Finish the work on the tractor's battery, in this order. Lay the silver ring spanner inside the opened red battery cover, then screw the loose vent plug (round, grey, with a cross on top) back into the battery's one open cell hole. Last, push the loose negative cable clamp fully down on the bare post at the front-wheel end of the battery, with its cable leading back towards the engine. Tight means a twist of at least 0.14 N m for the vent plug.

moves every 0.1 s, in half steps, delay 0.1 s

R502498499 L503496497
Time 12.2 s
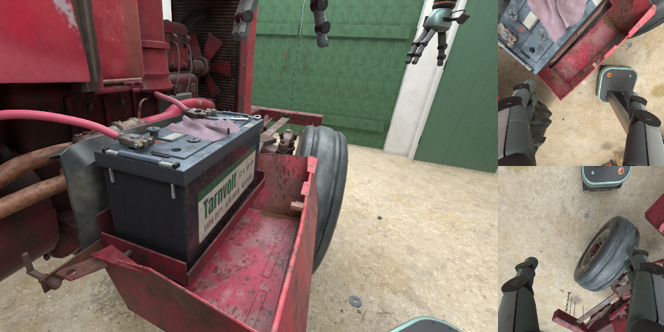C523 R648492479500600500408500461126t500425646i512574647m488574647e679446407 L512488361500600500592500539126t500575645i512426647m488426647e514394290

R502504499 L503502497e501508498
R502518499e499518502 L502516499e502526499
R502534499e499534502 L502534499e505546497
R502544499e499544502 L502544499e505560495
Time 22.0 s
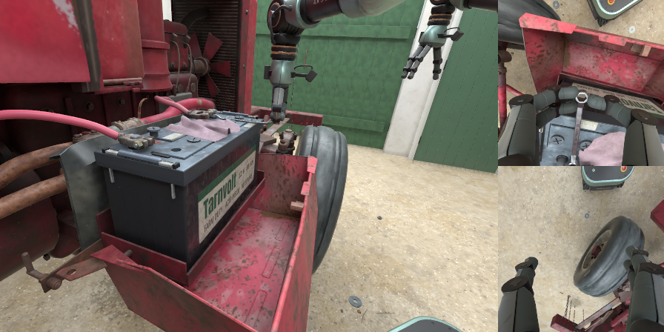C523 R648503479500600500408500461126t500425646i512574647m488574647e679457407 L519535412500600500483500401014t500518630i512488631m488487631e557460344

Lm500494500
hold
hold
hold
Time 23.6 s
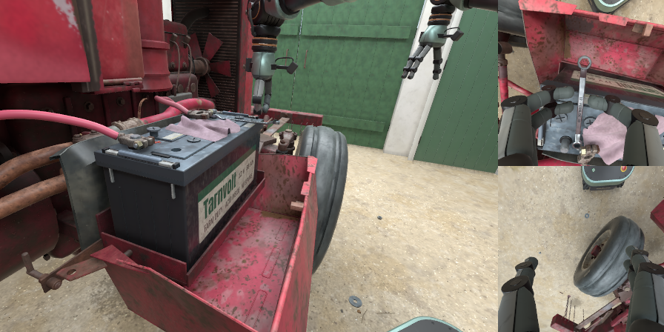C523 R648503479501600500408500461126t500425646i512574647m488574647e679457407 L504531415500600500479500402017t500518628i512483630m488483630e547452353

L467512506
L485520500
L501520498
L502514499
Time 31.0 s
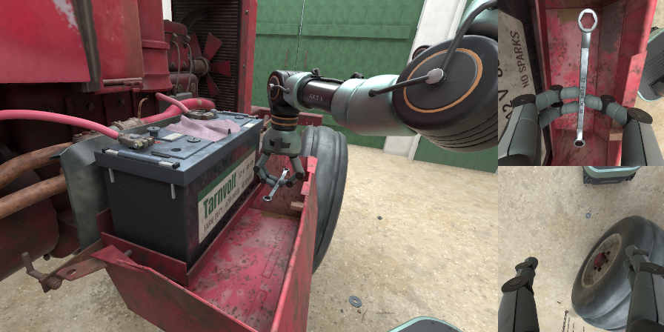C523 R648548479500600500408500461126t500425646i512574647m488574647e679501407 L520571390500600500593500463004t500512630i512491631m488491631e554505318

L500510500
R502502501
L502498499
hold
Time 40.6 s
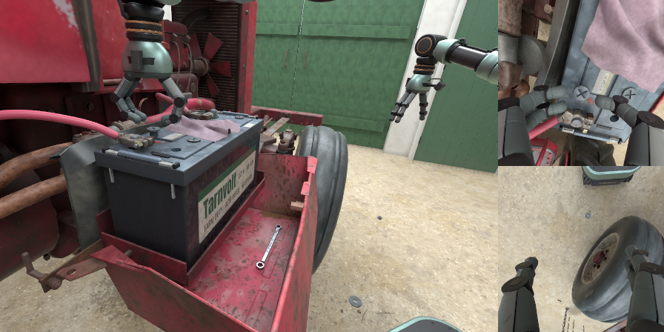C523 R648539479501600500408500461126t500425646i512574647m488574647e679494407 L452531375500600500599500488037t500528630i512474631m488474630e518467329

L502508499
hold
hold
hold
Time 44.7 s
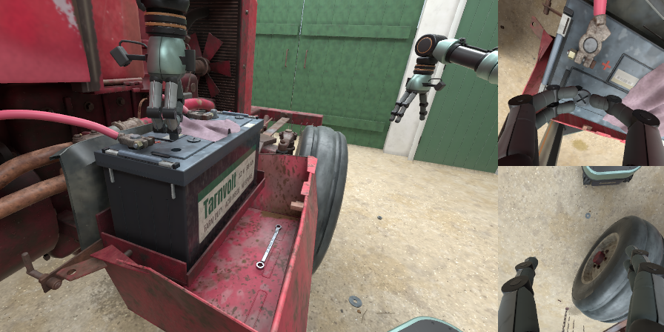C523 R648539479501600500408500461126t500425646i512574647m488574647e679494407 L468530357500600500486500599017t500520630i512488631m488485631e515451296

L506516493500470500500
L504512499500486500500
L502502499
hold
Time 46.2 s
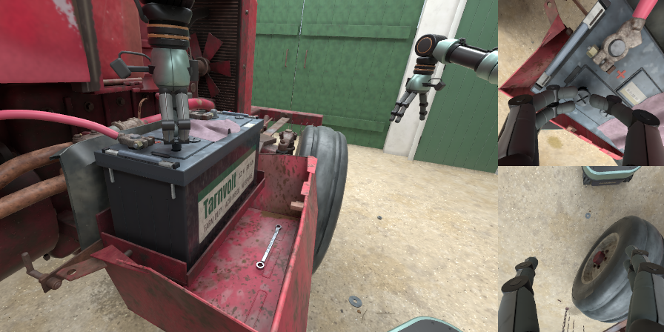C523 R648539479501600500408500461126t500425646i512574647m488574647e679494407 L468534356500600500468500595017t500520630i512488631m488485631e516454296

L502508499
L504508499
hold
hold
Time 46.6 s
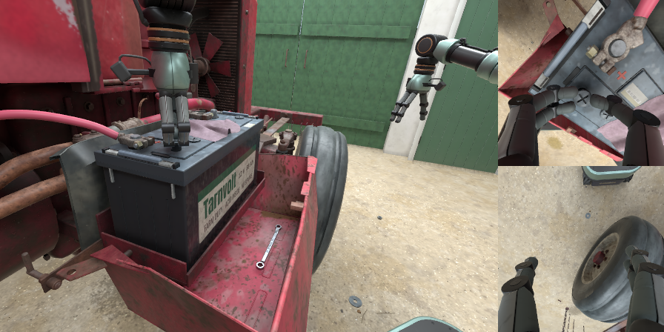C523 R648539479500600500408500461126t500425646i512574647m488574647e679494407 L468534356500600500468500595017t500521630i512488631m488485630e516455296

L504500499
L504496499
L502496499
hold
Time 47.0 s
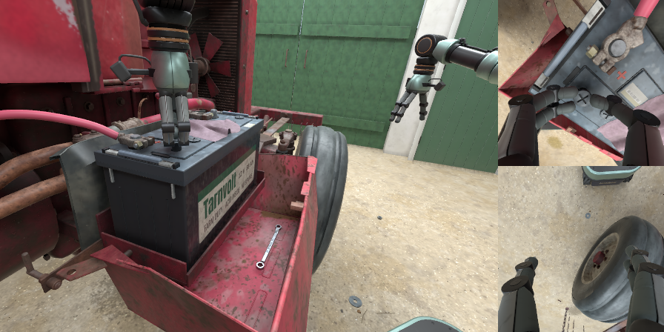C523 R648539479501600500408500461126t500425646i512574647m488574647e679494407 L468534356500600500468501595017t500520630i512488631m488485631e516455296

L502498501
L502502501
L502504499
L502506499
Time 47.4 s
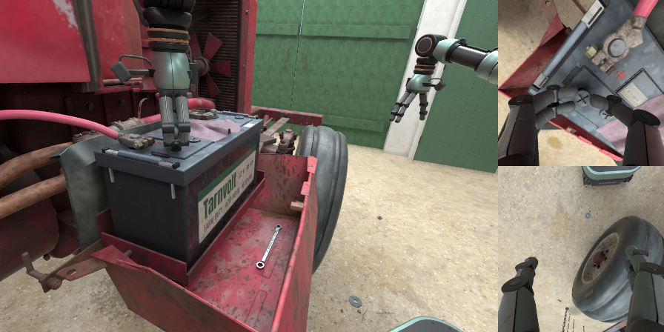C523 R648539479501600500408500461126t500425646i512574647m488574647e679494407 L468534357500600500468500595016t500520630i512488631m488485631e516456297

hold
L502498499
Li500507496m500506498
L502496499
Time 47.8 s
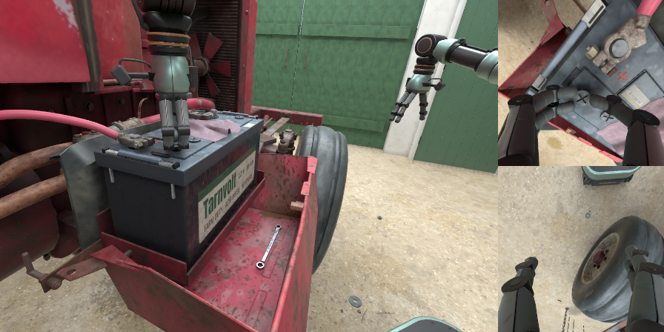C523 R648539479501600500408500461126t500425646i512574647m488574647e679494407 L468535356500600500468500595017t500520630i512487631m488485632e517457297

hold
L502502499t500494497i500506497m500505498
L502506499
L502504499
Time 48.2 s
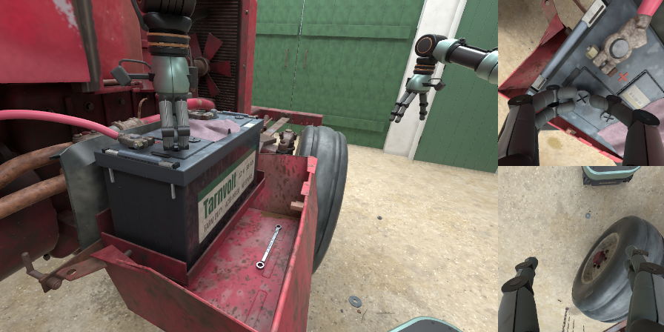C523 R648539479501600500408500461126t500425646i512574647m488574647e679494407 L468536356500600500468500595017t500520630i512487631m488485632e517457297

L502504499t500493496i500506496
Lt500492496i500507496m500506498
Lm500506497
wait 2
L502500499500520500500t500489495i500509495m500508497
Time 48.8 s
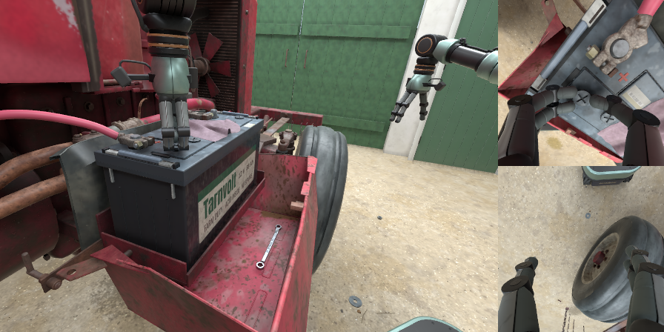C523 R648539479500600500408500461126t500425646i512574647m488574647e679494407 L468536356500600500468500595017t500520630i512487631m488485632e517458297

L502500499500546500500t500489494i500510494m500509496
L502500499499574502500
L502498499499594502500
L502498499499602502500
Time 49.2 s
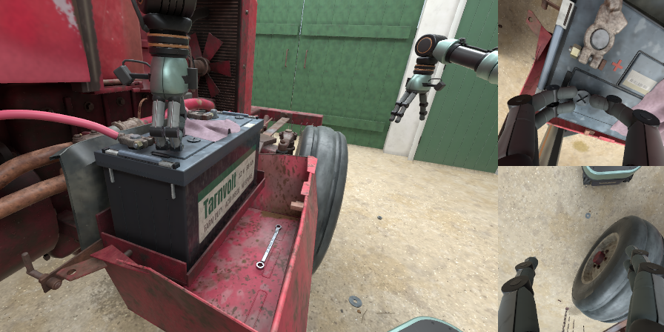C523 R648539479501600500408500461126t500425646i512574647m488574647e679494407 L468536356500600500506500600017t500520630i512487631m488485632e517457297

L502500499499606504500
L502498499498604506500
L502498499498604508500
L502498499496608507500
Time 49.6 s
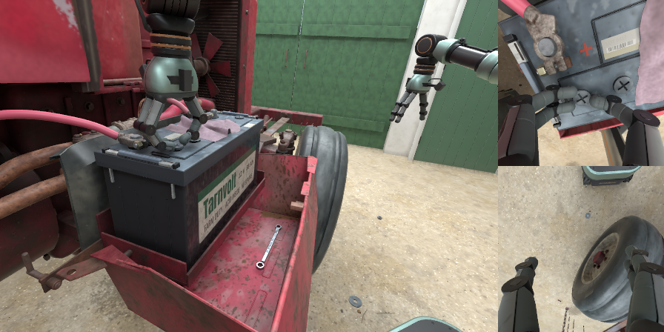C523 R648539479500600500408500461126t500425646i512574647m488574647e679494407 L468536357497600500573502568017t500520630i512487631m488485632e517457296

L502498499496604507500
L501498498494606507500
L501498498493604504500
L501498498493604504500
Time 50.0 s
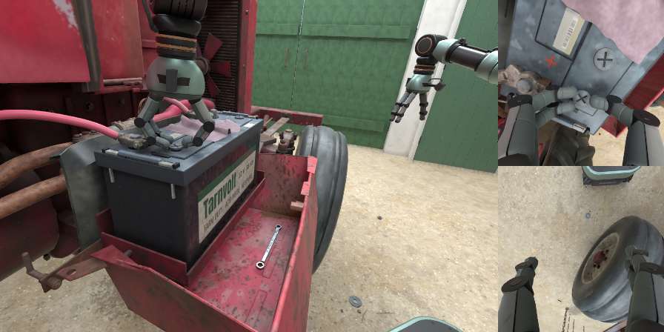C523 R648539479500600500408500461126t500425646i512574647m488574647e679494407 L468536357493600501600507498017t500520629i512487632m488485632e517455295

L501498498492606506500
L501498498492606506500
L501498498491604502500
L501498498493600494500
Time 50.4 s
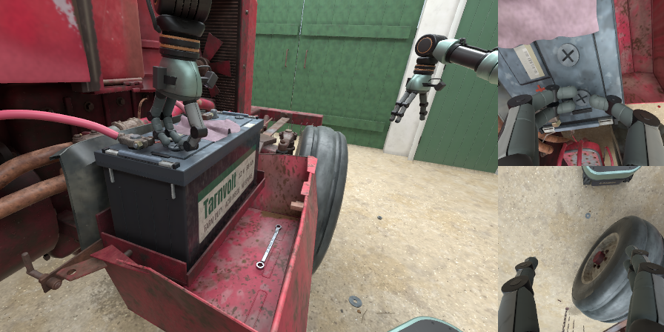C523 R648539479500600500408500461126t500425646i512574647m488574647e679494407 L468536357491600501570507429017t500520629i512487631m488485633e517454294

L499498498493594486500
L501498498495594488500
L501498498495600495500
L501498498499604498500
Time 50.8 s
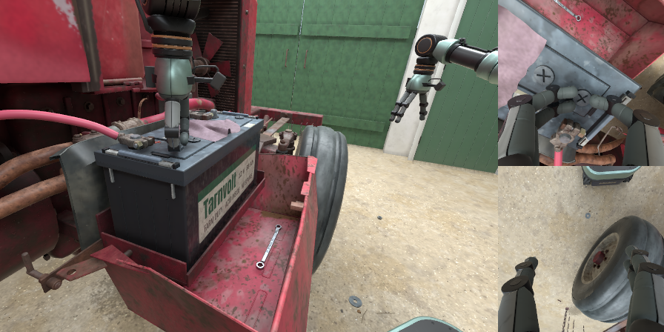C523 R648539479500600500408500461126t500425646i512574647m488574647e679494407 L469536357499600500498500400017t500520630i512487631m488485632e517458297

L501498496500606500500
L501498496499606502500
L501498498498606506500
L501498496497606512500
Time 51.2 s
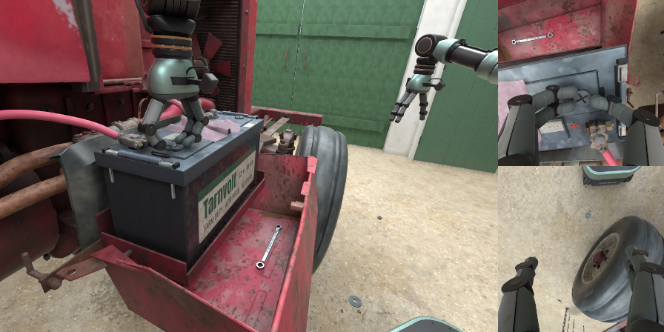C523 R648539479500600500408500461126t500425646i512574647m488574647e679494407 L469536357498600500429499429017t500520630i512487631m488485632e517457296

L501498496496606515500
L501498496494606513500
L501498498494606507500
L499498498491606504500
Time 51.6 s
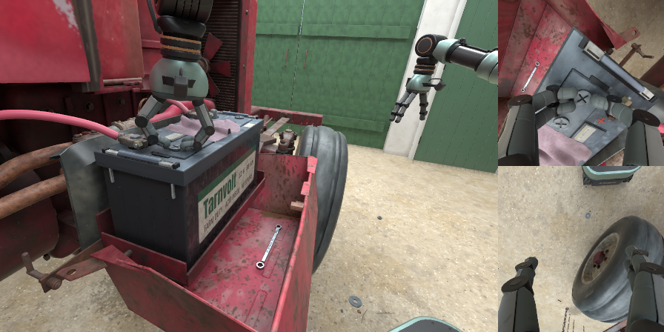C523 R648539479500600500408500461126t500425646i512574647m488574647e679494407 L469536356491600501400491498016t500520631i512488630m488486631e516452293

L499498498491606502500
L499498498492590500500
L500496500493570496500
L500496500495542496500
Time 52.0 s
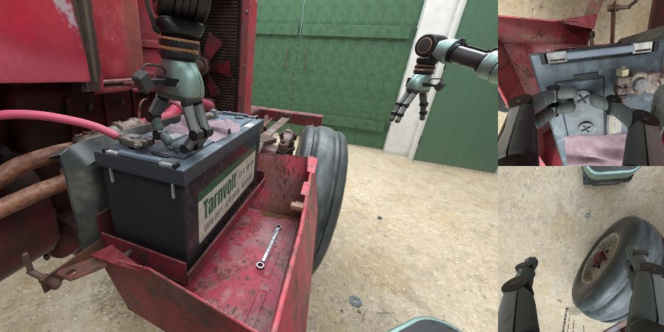C523 R648539479501600500408500461126t500425646i512574647m488574647e679494407 L468536356492600501420493559016t500520631i512488631m488486631e516453294

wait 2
Lt500489494i500509495m500508497
Lt500495498i500504498m500504499
Lt500501500i500499500m500499500
Lt500502500i500498500m500498500
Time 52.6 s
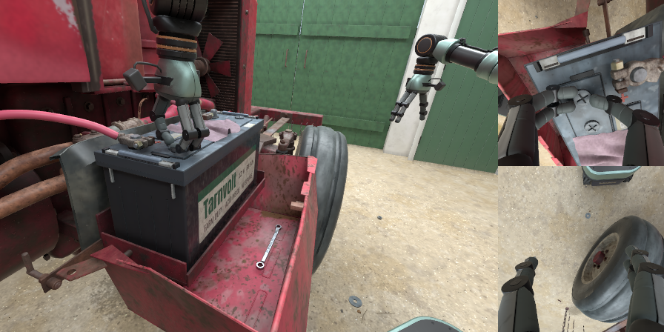C523 R648539479501600500408500461126t500425646i512574647m488574647e679494407 L468536356493600500424495564017t500520631i512487631m488485631e517454294

L502498499t500504500i500497500m500497500
Li500496500m500496500
Lt500502500
L503498497500502500500m500496501
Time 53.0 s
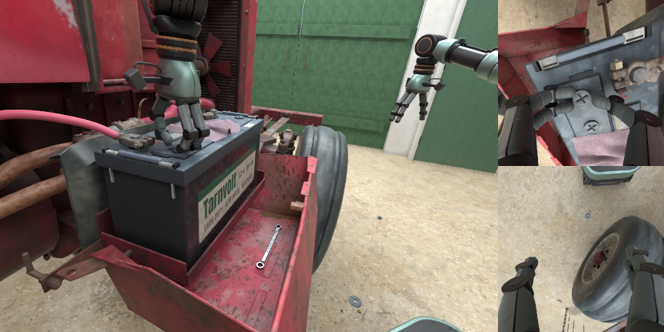C523 R648539479501600500408500461126t500425646i512574647m488574647e679494407 L468537356493600500424495564023t500523631i512484631m488482631e517454294

L502496499t500498500i500497500m500499500
Lt500497499
hold
hold
L502490499t500501499i500498499m500499499
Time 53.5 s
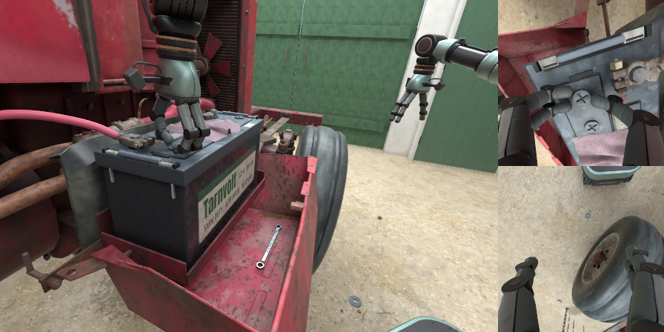C523 R648539479501600500408500461126t500425646i512574647m488574647e679494407 L468536356493600500424495565023t500521630i512481631m488481631e517454294

L502482499502496501500t500504500i500496500m500496500
L502482499503478503500i500496500m500496500
L505486497503456503500i500497500m500497500
L504490499506428502500
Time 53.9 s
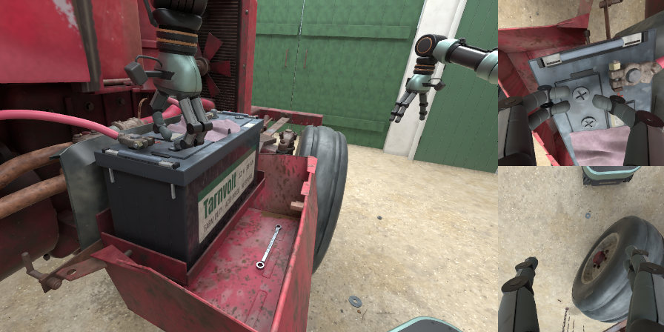C523 R648539479501600500408500461126t500425646i512574647m488574647e679494407 L468534356492600501415492552030t500525630i512477631m488477631e515449293

L504494501507408498500
L502496501507396496500
L502498501505396495500
L502498499504394493500
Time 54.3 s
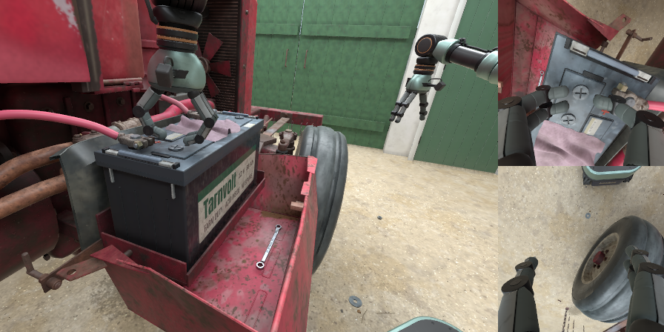C523 R648539479501600500408500461126t500425646i512574647m488574647e679494407 L468534357494600500402494484031t500525630i512476631m488477631e515451294

L502496499505394491500
L502496501503394490500
L502498501502394494500
L502498501501394498500
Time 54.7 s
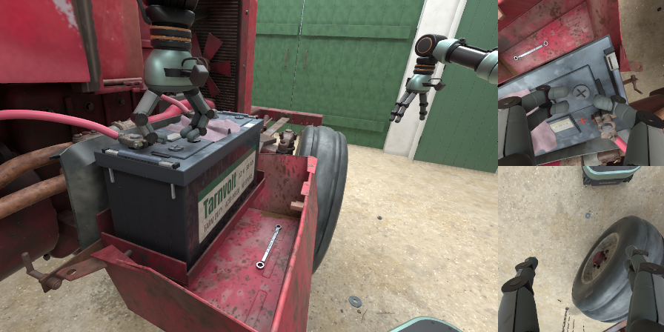C523 R648539479501600500408500461126t500425646i512574647m488574647e679494407 L468534357500600500441500419031t500525630i512476631m488477631e516455296

L501496498500394500500
L501496498500396500500
L501496498500396500500
L501498498500394500500
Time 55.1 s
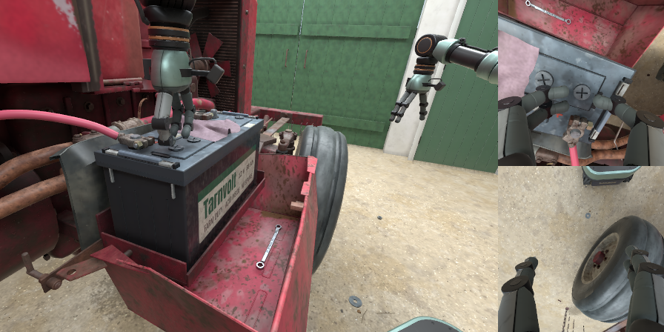C523 R648539479501600500408500461126t500425646i512574647m488574647e679494407 L468533357500600500513500401031t500525630i512476631m488477631e516456297

L502498499500394500500
L502496499500394500500
L503496497500394500500
L501496496499394502500
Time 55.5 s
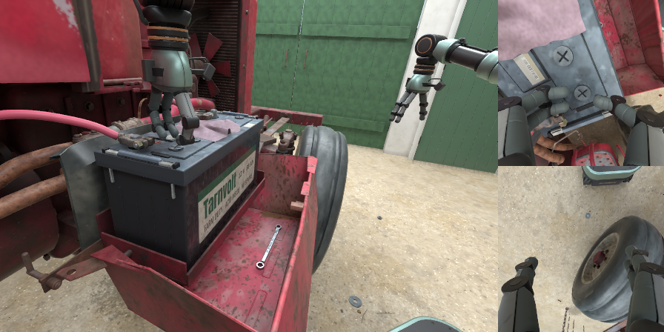C523 R648539479501600500408500461126t500425646i512574647m488574647e679494407 L468533357500600500572500430031t500525630i512476631m488477631e516456297

L501498496499394502500
L503496497502394501500
L503498497502392501500
L503496497500394500500
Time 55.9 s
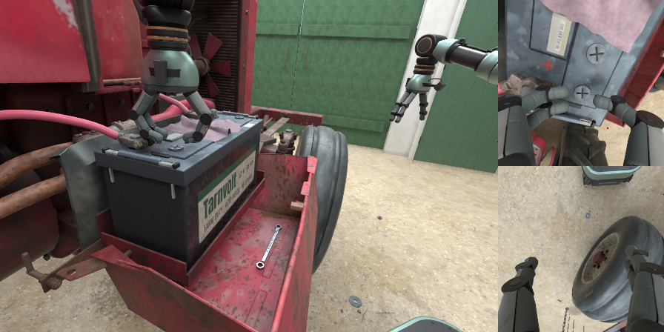C523 R648539479501600500408500461126t500425646i512574647m488574647e679494407 L468533357500600500600500501031t500525630i512476631m488477631e516455297

L503498497500396500500
L503496497500392500500
L503496497500392500500
L504496499500394500500
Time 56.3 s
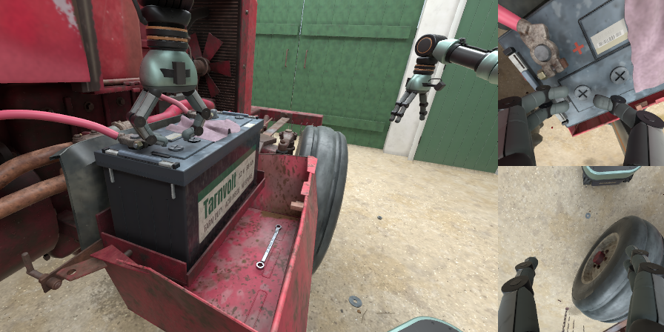C523 R648539479501600500408500461126t500425646i512574647m488574647e679494407 L468534356500600500571500570031t500525630i512476631m488477631e516455296

L504498499500394500500
L505498497500396500500
L505500497500398500500
L504504499500418500500
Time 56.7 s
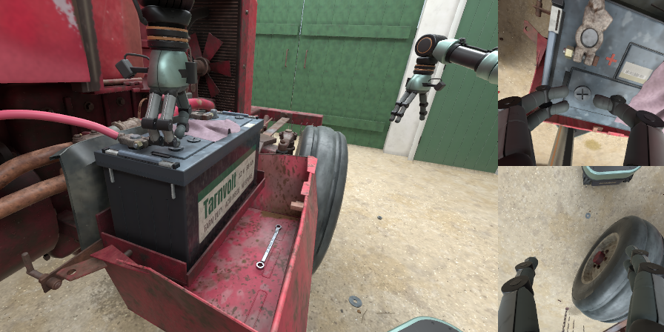C523 R648539479501600500408500461126t500425646i512574647m488574647e679494407 L468534356500600500494500600031t500525630i512476631m488477631e516454296

L504508499500440500500
L502510499499466502500
L502510499
L504506499500498500500
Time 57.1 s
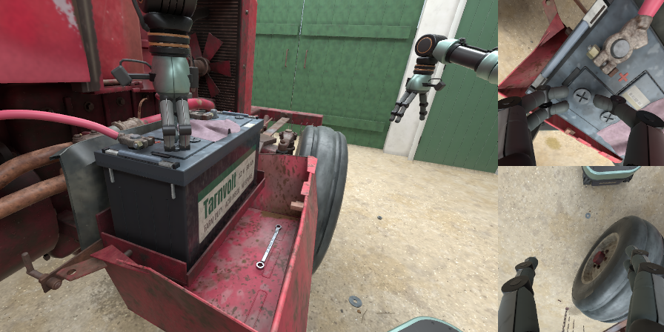C523 R648539479501600500408500461126t500425646i512574647m488574647e679494407 L468536356500600500466500594031t500525630i512476631m488477631e517456296

hold
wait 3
L501496498t500494500i500505500m500505500
Lt500493500
L501498496i500505500m500505500
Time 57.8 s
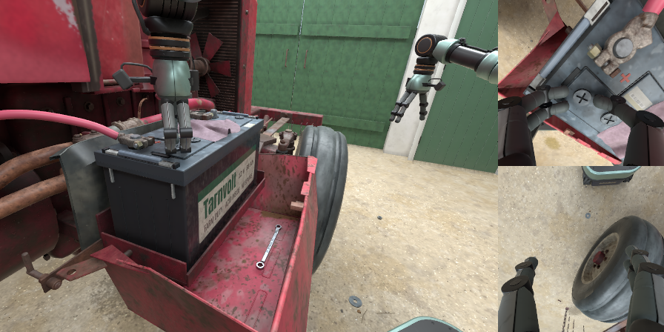C523 R648539479501600500408500461126t500425646i512574647m488574647e679494407 L468537356500600500466500594029t500524630i512477631m488477631e517458297

Lt500499500i500505500m500505500
Lt500502500i500505500m500505500
L503498497i500505500m500505500
Lt500502500i500505500m500505500
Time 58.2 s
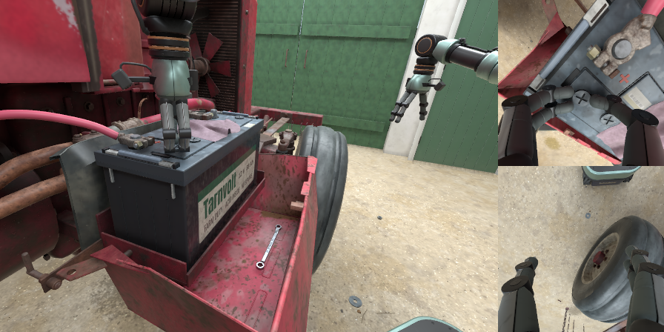C523 R648539479501600500408500461126t500425646i512574647m488574647e679494407 L468537356500600500466500594019t500520630i512484631m488484631e517458297

Li500505500m500500499
Li500505500
Li500505500
Lt500494498i500503498m500504499
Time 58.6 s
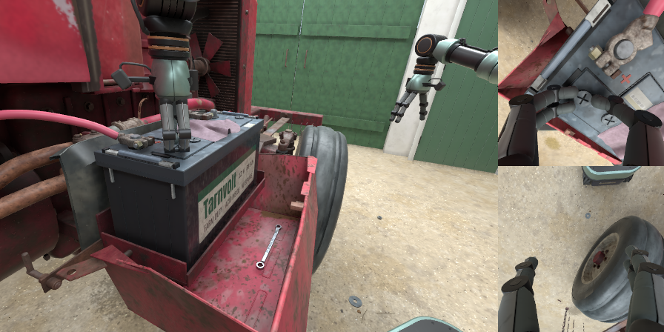C523 R648539479501600500408500461126t500425646i512574647m488574647e679494407 L468537356500600500466500594018t500522630i512488631m488485630e517458297

L502498501t500488494i500508495m500509496
Lt500482490i500513491m500514493
Lt500481489i500515490m500515492
Lt500481489i500516490m500516492
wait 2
L502498499500522500500t500481488
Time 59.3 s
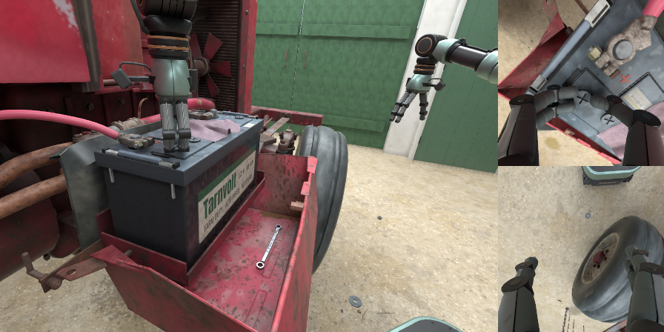C523 R648539479500600500408500461126t500425646i512574647m488574647e679494407 L468536356500600500466500594016t500520630i512488632m488485631e517458297

L502498499500548500500
L501500498500578500500
L501500498499598502500t500482489i500515490m500515492
L501498498498606508500t500481488i500516490m500516491
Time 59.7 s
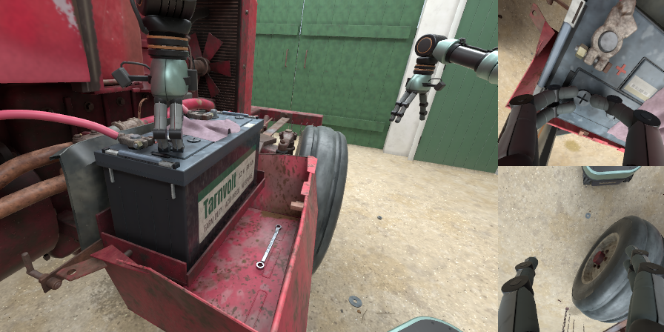C523 R648539479501600500408500461126t500425646i512574647m488574647e679494407 L468537356500600500497500600016t500520630i512488632m488486631e517458297

L502498499499608512500
L502498499496610514500t500482489i500515490m500515492
R502498499 L501498498494608513500m500516492
L501500496492610508500t500481489i500516489m500517491
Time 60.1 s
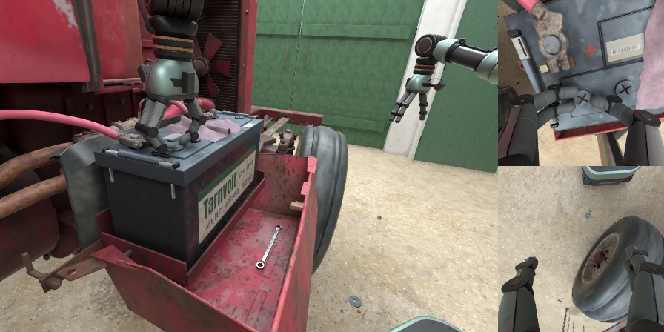C523 R648539479501600500408500461126t500425646i512574647m488574647e679494407 L467536357493600501568504573016t500520630i512488632m488485631e517455295

L501500496490610506500m500517490
L501500496489608503500
L499500496489608503500
L499500496489608503500
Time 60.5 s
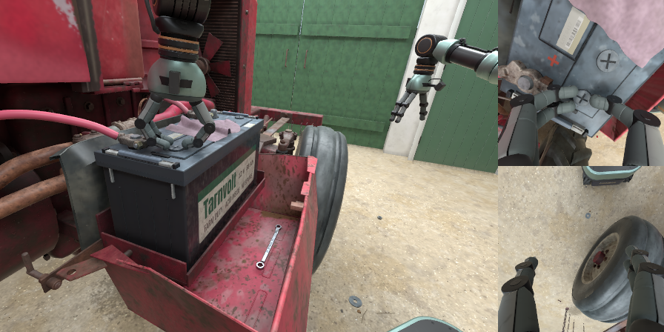C523 R648539479500600500408500461126t500425646i512574647m488574647e679494407 L468537357490600501600509503016t500520630i512488633m488485632e517454294

L499500496489610503500
L499500496489608501500
L499500496490610497500
L497500495492604492500
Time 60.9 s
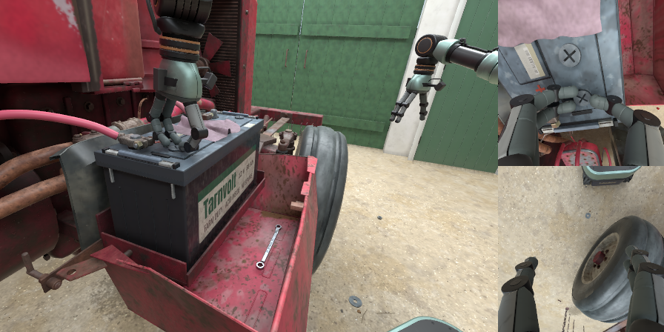C523 R648539479500600500408500461126t500425646i512574647m488574647e679494407 L468537358491600501564507423016t500520630i512488632m488486632e517455295

L497500495493596488500
L497498495495584488500
L497498495497568495500
L497500495500552500500
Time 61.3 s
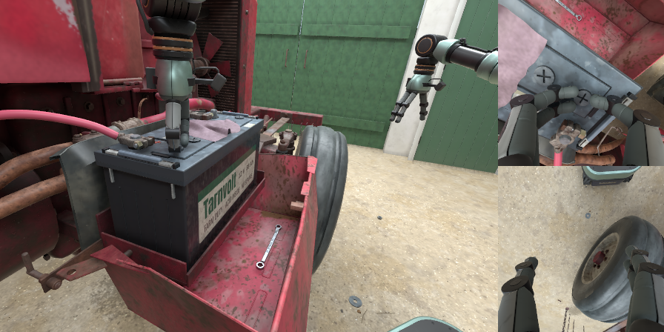C523 R648539479500600500408500461126t500425646i512574647m488574647e679494407 L469537358500600500510500401016t500520631i512488632m488486631e518459297

L497498495499542502500
L497498497500534500500
L497498497500530500500
L497498497500526500500
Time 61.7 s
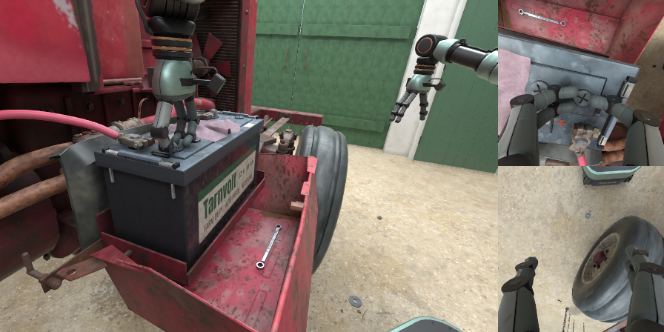C523 R648539479500600500408500461126t500425646i512574647m488574647e679494407 L469537357500600500478500402016t500520631i512488632m488486631e518459297

L499498498500520500500
L499500498500512500500
hold
hold
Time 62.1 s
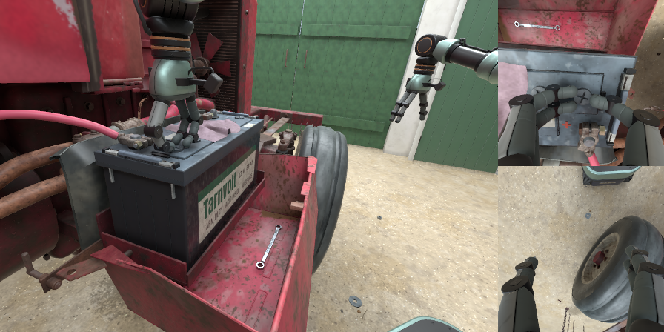C523 R648539479500600500408500461126t500425646i512574647m488574647e679494407 L468537357500600500465500406016t500520631i512487632m488487631e518459298

Lt500487493i500512494m500511494
Lt500497499i500503499m500503499
Lt500501500i500499500m500499500
Lt500503500i500497500m500497500
Lt500504500i500496500m500496500
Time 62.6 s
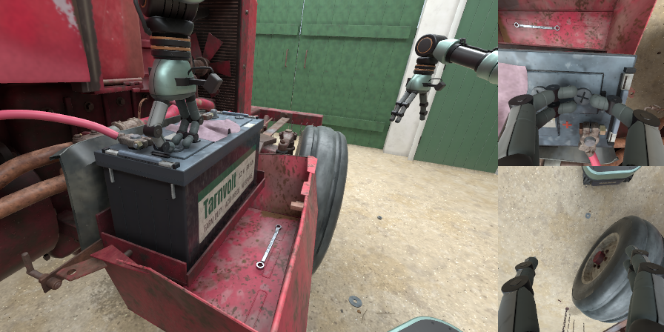C523 R648539479500600500408500461126t500425646i512574647m488574647e679494407 L468537357500600500464500407017t500521631i512487632m488487631e518459298

Lt500504500i500496500m500495500
Lt500501500i500496501
Li500496501
Li500496501
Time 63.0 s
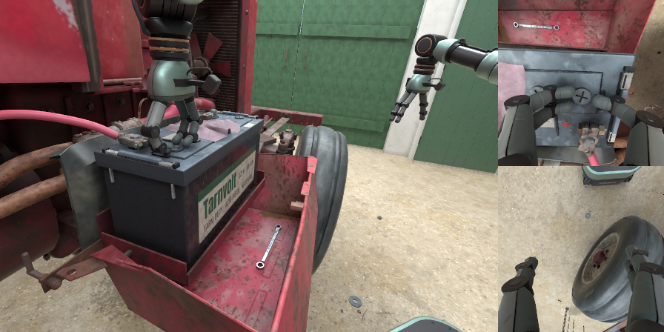C523 R648539479501600500408500461126t500425646i512574647m488574647e679494407 L468537357500600500464500407024t500524631i512484631m488482631e518459298

Lt500498500i500497500
Li500498499
Lt500498499i500499499
Li500500499
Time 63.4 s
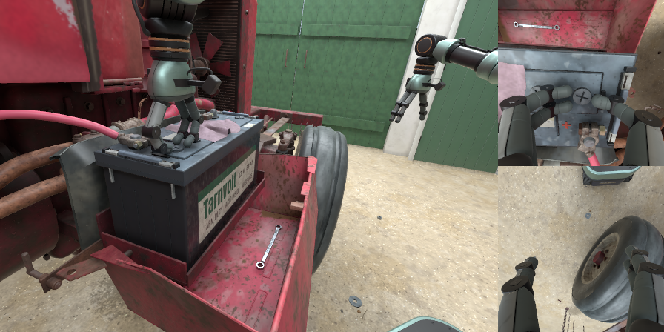C523 R648539479501600500408500461126t500425646i512574647m488574647e679494407 L468537357500600500464500407025t500522630i512480632m488481631e518459298

Lt500498499i500501499m500500499
hold
L502492499t500505500i500494500m500494500
L502482499499498502500t500511501i500490500m500489500
L502468499500490500500t500510501
L502450499500474500500t500506500
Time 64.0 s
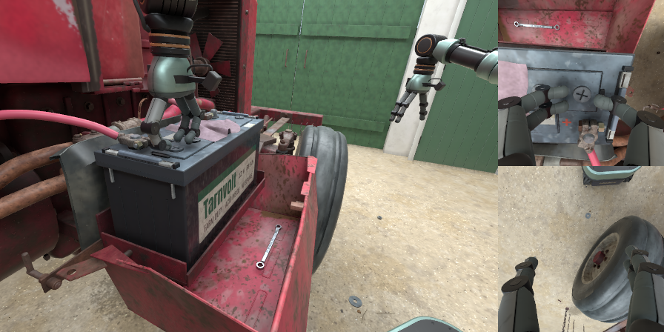C523 R648539479501600500408500461126t500425646i512574647m488574647e679494407 L468534357500600500467500406040t500529630i512473631m488473631e516456297

L502438509500456500500
L502432530500432500500t500500499
L501432550502414501500
L500436560502408501500
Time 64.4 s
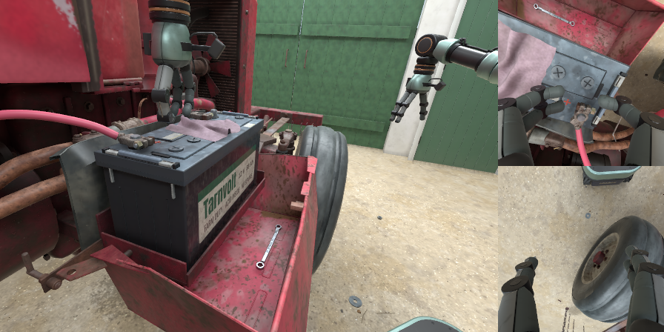C523 R648539479501600500408500461126t500425646i512574647m488574647e679494407 L468523362500600500503500400044t500531630i512471631m488470631e514450297

L501438565500404500500
L503436565500402500500
L504436563500402500500
L501438565500402500500
